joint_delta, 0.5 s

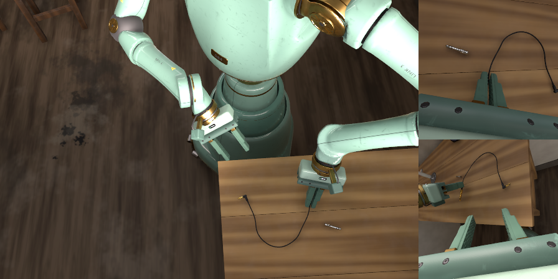R joints 46 5 -81 98 -150 63 18, 304 192 113, -1 70 -71, 74 -47 -48, 50. L joints -10 85 -49 129 161 62 102, 261 419 36, 45 19 -87, 51 -86 8, 5. Torso joints 375. Camera 637 472 1091, -29 -33 -90, -67 74 -6

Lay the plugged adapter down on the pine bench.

R515505485523461530518510 L634485371482535529414495
